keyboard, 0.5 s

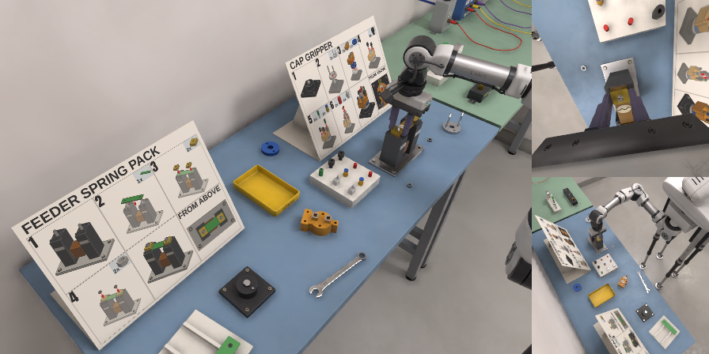R 365 727 950, 0 100 0, -73 0 68, 30. Base. Camera 1736, 0 69 72, 100 0 0

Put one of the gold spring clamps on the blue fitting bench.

> r19 x29
